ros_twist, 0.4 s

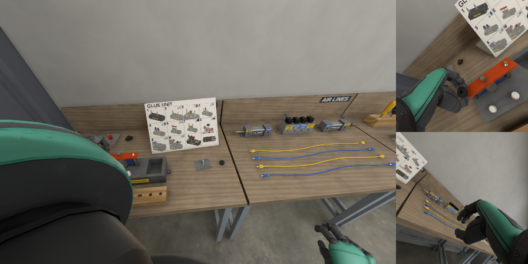R 365 -168 184, 70 11 -71, 65 31 69, 19, tips 15 30 124, 24 64 125, 6 64 125, -10 40 66, -22 39 59. L 191 663 160, -2 0 -100, -80 -60 2, 20, tips 16 -30 124, 24 -65 125, 6 -66 125, -9 -40 62, -21 -39 56. Base. Head 34 40. Camera 72 49 668, 63 43 -64, 56 -83 0

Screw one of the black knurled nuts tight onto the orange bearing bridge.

right_twist: {linear: {x: 0.000, y: 0.000, z: 0.000}, angular: {x: 0.00, y: 0.00, z: 0.00}}
right_gripper: {position: 0.020}
right_thumb: {thumb_x: 0.000, thumb_y: 0.000, thumb_z: 0.000}
right_index: {index_x: 0.000, index_y: 0.000, index_z: 0.000}
right_middle: {middle_x: 0.000, middle_y: 0.000, middle_z: 0.000}
right_ring: {ring_x: 0.000, ring_y: 0.000, ring_z: 0.000}
right_little: {little_x: 0.000, little_y: 0.000, little_z: 0.000}
left_twist: {linear: {x: -0.001, y: -0.001, z: 0.000}, angular: {x: -0.02, y: 0.01, z: -2.06}}
left_gripper: {position: 0.010}
left_thumb: {thumb_x: -0.003, thumb_y: 0.029, thumb_z: 0.010}
left_index: {index_x: 0.002, index_y: -0.018, index_z: 0.005}
left_middle: {middle_x: -0.001, middle_y: -0.019, middle_z: 0.007}
left_ring: {ring_x: 0.000, ring_y: 0.000, ring_z: -0.003}
left_little: {little_x: -0.001, little_y: 0.000, little_z: -0.003}
cmd_vel: {linear: {x: 0.000, y: 0.000}, angular: {z: 0.000}}
head: {pan: 0.00, tilt: 0.00}
